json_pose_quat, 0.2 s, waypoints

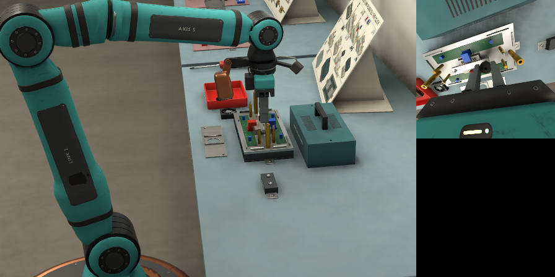R 482 -72 87, 0 0 -100, -42 -91 0, 23. Base. Camera -269 -1447 782, 36 83 -43, 91 -42 -5
{"arm": {"position": [0.482, -0.072, 0.087], "rotation": [0.000, -0.977, 0.213, 0.000], "gripper": 0.023}, "base": [0.000, 0.000, 0.000]}

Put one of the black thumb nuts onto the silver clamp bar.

{"arm": {"position": [0.482, -0.072, 0.084], "gripper": 0.000}, "base": [0.000, -0.001, 0.000]}
